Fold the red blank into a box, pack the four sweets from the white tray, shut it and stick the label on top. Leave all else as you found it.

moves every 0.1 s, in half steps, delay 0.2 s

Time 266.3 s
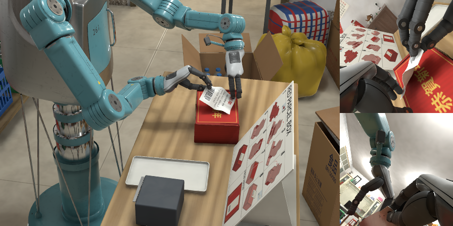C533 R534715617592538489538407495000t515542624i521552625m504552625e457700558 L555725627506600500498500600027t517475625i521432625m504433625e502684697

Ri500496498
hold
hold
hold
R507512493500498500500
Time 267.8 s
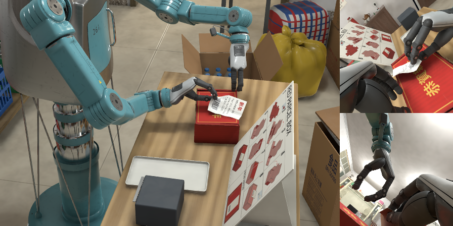C533 R536727616591541492541409496000t515541624i521552625m504552625e455701559 L556724631500600502498498600026t516474625i521432625m504433625e503683697

R478508505500500507500
R486504503
R494502501
hold
hold
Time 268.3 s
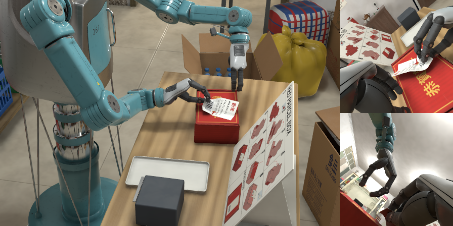C533 R531729617589545492545411496000t515541624i521552625m504552625e454702558 L555724631500600502498498600026t516474625i521432625m504433625e503683697

R500504500502500501500
R498508499
R498510499501500503500
R498510499
R498508499
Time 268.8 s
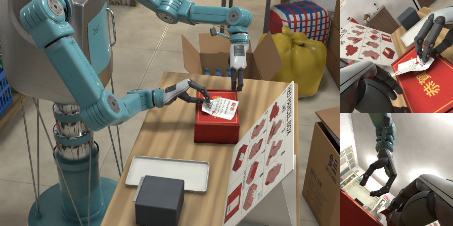C533 R530730617589546493545411496000t515541624i522552625m504552625e453702558 L555724631500600502498498600026t516474625i521432625m504433625e503683697

R497508501
hold
hold
Rm501496498
hold
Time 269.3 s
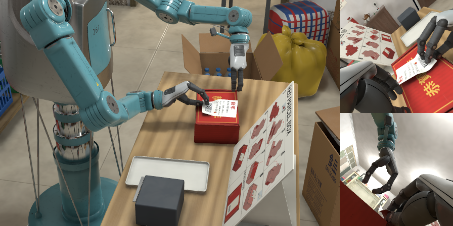C533 R530732617588546493546411496000t515541624i521552625m504553625e453703559 L555724631500600502498498600026t516474625i521432625m504433625e503683697

L499500494
L494502472
R498500499 L489502450500498500500
L485502438
L486504436500498500500
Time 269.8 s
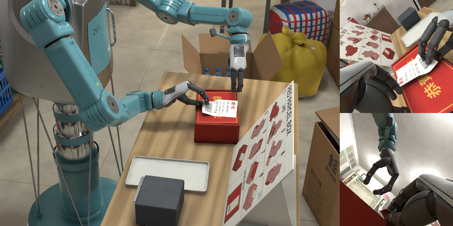C533 R530732617588546493546411496000t516541624i522552625m505553625e453703558 L554724626500600502498498600026t516474625i521432625m504433625e503682694

L487510442
L487516449
L491524466e497494479
L494530484e500496496
L498528496e501500503
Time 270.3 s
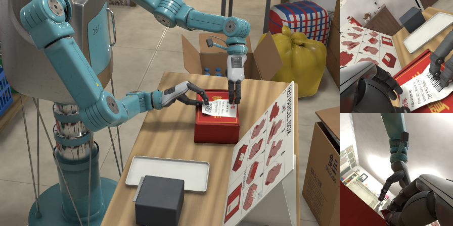C533 R530732617588546493546411496000t516541624i522552625m505553625e453703558 L551727612500600502497498600026t516474625i521432625m504433625e502680683

L498520499e501500503
L498518499e501500503
R500500500 L500514500e501500503
L499512502e499502502
Lt499499499
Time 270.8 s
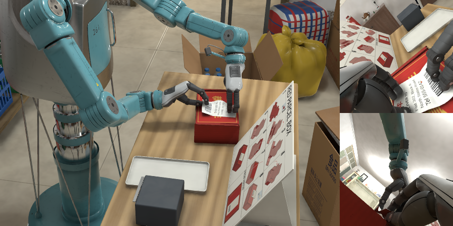C533 R530732617588546493546411496000t516541624i522552625m505553625e453703558 L550732611500600502497498600027t516474625i521432625m504433625e502680684

Rt499508498m500496498 Lt498499499
L501510503m501499501
hold
Rt500509497 Lt499499500
Rm500495498
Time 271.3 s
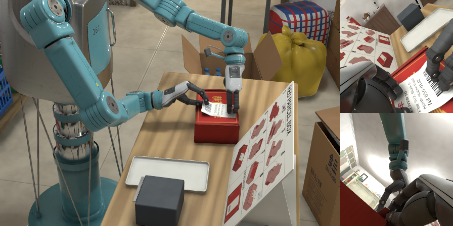C533 R530732617588546493546411496000t516541624i522552625m504553625e453703558 L551732611500600501497499600026t515474624i521433625m504434625e502680684

Lm500498501
Rt500507498m500496499 Li500500501
R503496499t500502499i500499499m500499499 Lm500497502
R503490499t500499500i500501500m500501500
R504490500t500499500m500502500
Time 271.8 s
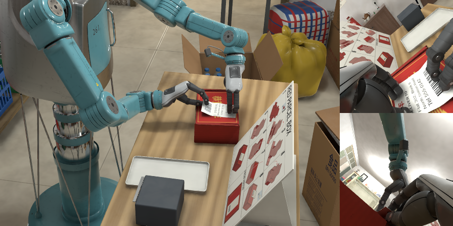C533 R530732617588546493546411496000t516541624i522552625m504552625e453703558 L551732611500600501497499600025t515473624i521433625m504434625e502680684

R504492500t500498500i500502500m500502500 Lt501501500i500499500
R504494500t500497500i500503500m500503500
R501494498t500494500i500506500m500506500 Lm500496501
R491496499t500490500i500508501m500508500
R479500499t500490500i500507501m500507500
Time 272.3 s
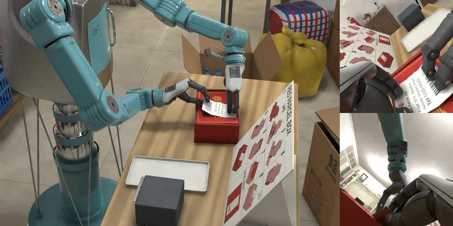C533 R530730617588546493546411496003t515538624i522555625m504556625e453702558 L551732611501600501497499600025t515474624i521433626m504434625e502680684

R467500503t500493499
R461498506e488502492 L500510504502498501500i500498500m499496502
R457494501501500503500t500501500i500501500e487500487 Lm499497502
R452490493500498504500t500500501i500504500m500503501e482498477
R450486475500492512500t500494501i500510500m500509501e474484448
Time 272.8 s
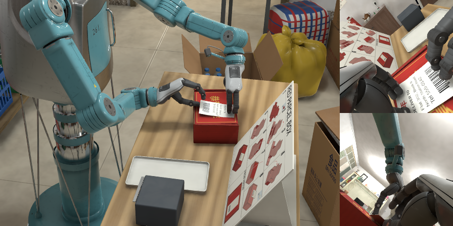C533 R523729617588547493546411496022t515526624i522563626m504564625e450703555 L550732611500600501496499600026t515474624i521433625m504432625e502680684

R454480454500486519500t500491500i499511500m500511500e471464420
R459476441499484523500e470446405
R463478439500482526500
R466476438499480528500i500501500 Li500501500
R467478441500482526500
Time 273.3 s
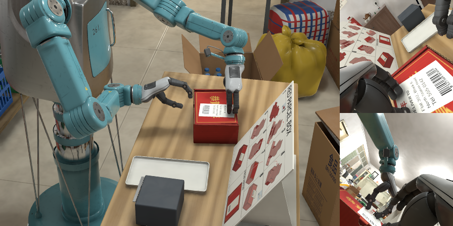C533 R510724608580559501559420501040t515519624i521574626m504575625e442692535 L550732610500600501496499600026t515474624i521432625m504433625e502680684

R479486463500490514500
R494496487500496504500
hold
hold
hold
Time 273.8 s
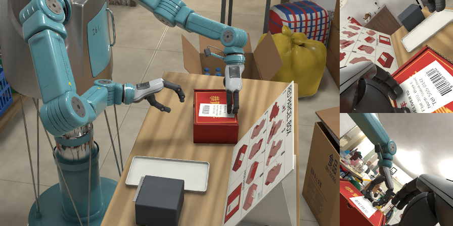C533 R504721598570571509570429509042t515518624i521575626m504575625e436682524 L550732610500600501496499600026t515474624i521433625m504433625e502680684

R500500500 Lm500496502
L495502504
L482490505502502501500
L463484502502504501500
L447488502500506500500m500501499
L450506504m500503498
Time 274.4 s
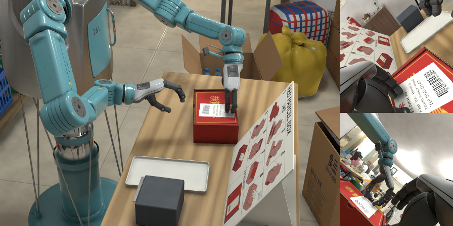C533 R505721598570570509570429509042t515518624i521575626m504575625e436682524 L545730611500600501498499600028t515474624i521433625m504429627e502682688

L470526502502502501500
L488528500
L496516500m500501500
Li500498501
Lt500497499i500501500
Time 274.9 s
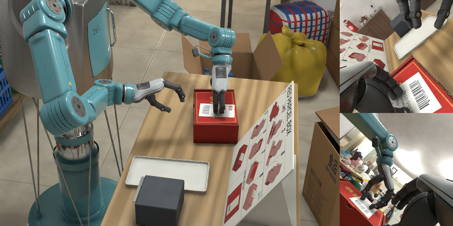C533 R504721598570570509570429509042t515518624i521575626m504575625e436682524 L540733611501600501499499600025t515474624i521434625m504433624e499687691

L493504503t501492498i500504499m500501500
L485490505t501488497i500506498m500503499
L472482506t499503501i500497501m500499501
L458486506t499507502
L456506505
L473526504
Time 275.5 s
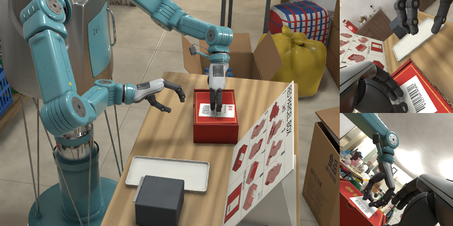C533 R505721598570570509570429509042t515518624i521575626m504575625e436682524 L535730612500600502499498600019t516469623i521436625m504434625e498689695

L490526501
L498514499
hold
Lm500498501
Li501497500
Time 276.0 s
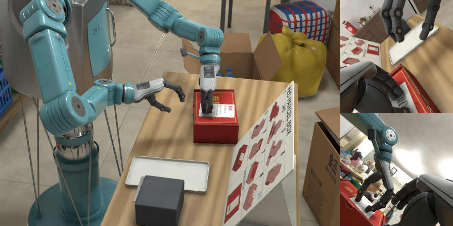C533 R504721598570570509570429509042t515518624i521575626m504575625e436682524 L530733612500600501499499600025t515474624i521434625m504434625e496692696

Lm501497501
Li501497501
Lm501497501
Lm500496501
L501504503t500495500i500503500m500504501
L503490502502502501500t500489500i500509500m499509501
L509482501t500497500i500502500m500501500
L515484498t501492498i499506499m500502499
L517494496t501487496i499509497m500504498
L517502496t500498500i500504500m500504500
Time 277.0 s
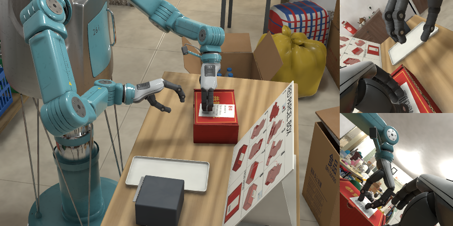C533 R505721598570570509570429509042t515518624i521575626m504575625e436682524 L532731612500600502500498600014t515467624i521438625m504438625e498690696

L513510499t499502502m500504501
L507522500t499505502m500499501
L503524499t500495499i500503499m500502499
L500514500t500499500i500501500m500501500
Lt501494498i500503499m500502500
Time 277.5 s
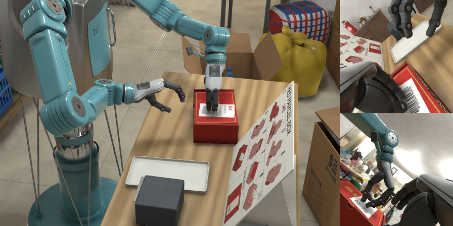C533 R505721598570570509570429509042t515518624i521575626m504575625e436682524 L535733612500600502500498600006t515464624i521443625m504443625e498689694

Lt501490496i500504498m500503499
L502504501t501488496i499506498m500503499
L506484502
L522474500m500501500
L541480495t500507503i501497502m500497502
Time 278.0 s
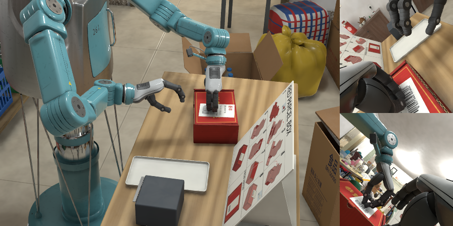C533 R505721598570570509570429509042t515518624i521575626m504575625e436682524 L535733612500600502500498600000t515456622i521447624m504446624e498689694

L542494494
L524500496t500506502
hold
hold
L520516498
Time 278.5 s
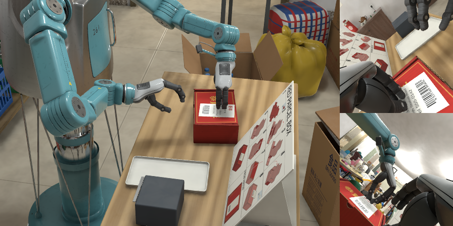C533 R505721598570570509570429509042t515518624i521575626m504575625e436682524 L542730611500600502500498600004t515463624i522443626m504443625e501684689

L538530496
L529524495
Li500498500
hold
Li499496500m500498501
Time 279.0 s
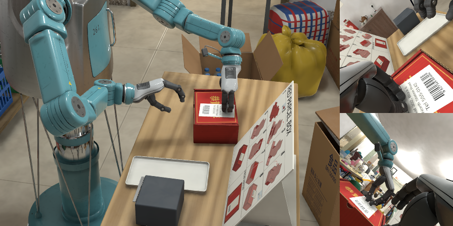C533 R504721598571570509570429509042t515518624i521575626m504575625e436682524 L547732610500600501500499600003t515464625i521446625m504445625e501681684

hold
Lm500497501
hold
Lm499497501
L501508503t498503500i500496501m499494501
L500486504500498500500i501496501
L498462511500496500500t498505500i501495501m500493502
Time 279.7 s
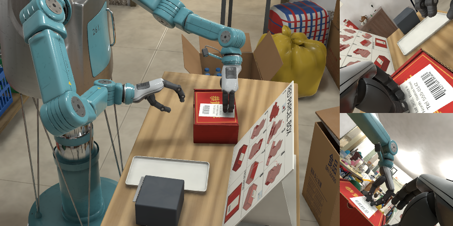C533 R504721598570570509570429509042t515518624i521575626m504575625e436682524 L547732610500600502500498600006t516463624i520442625m504443625e501681684

L483450530497484498500t500508500i500493500m500492500
L468456553497474498500t500512500i500489500m500490500
L459466569496468500500t501516500i500486499m500487499
L457470572493464500500t500517500i500484500m501485500
L455472571493464500500t500515500i500486500m501486500
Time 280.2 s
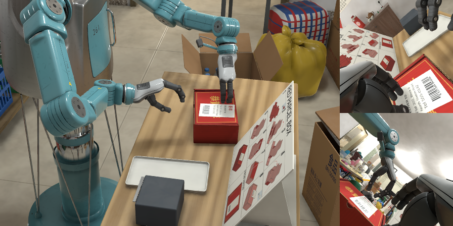C533 R505721598570570509570429509042t515518624i521575626m504575625e436682524 L543723618501600500487500599029t515475624i521431626m504430626e500688702

L455472571496464500500
L457472572496464500500m500496500
L457474572496464500500
L458474570496464500500
L461474565496466500500
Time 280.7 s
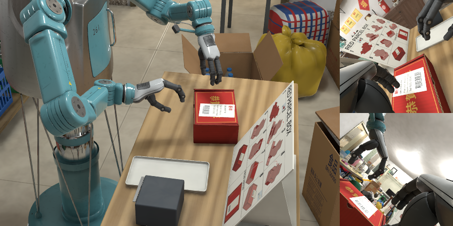C533 R505721598570570509570429509042t515518624i521575626m504575625e436682524 L532715637504600495455506589062t515492624i521415626m504415626e490695724

L474484540497480501500
L490496515
hold
hold
L500500500
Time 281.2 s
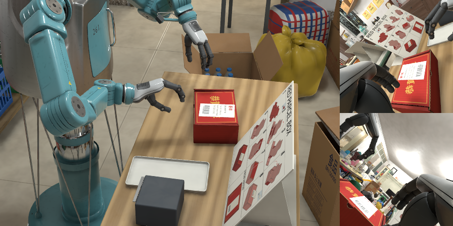C533 R505721598570570509570429509042t515518624i521575626m504575625e436682524 L525711647505600493439509579063t515492624i521415626m504414626e485696732

hold
hold
hold
hold
hold
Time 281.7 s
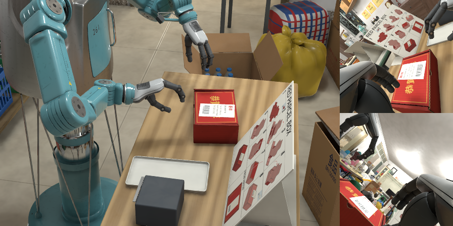C533 R505721598570570509570429509042t515518624i521575626m504575625e436682524 L525711648505600493439509579063t515492624i521415626m504414626e485696732

hold
hold
hold
hold
hold
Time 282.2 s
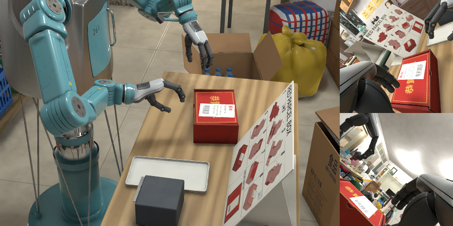C533 R505721598570570509570429509042t515518624i521575626m504575625e436682524 L525711648505600493439509579063t515492624i521415626m504414626e485696732

done
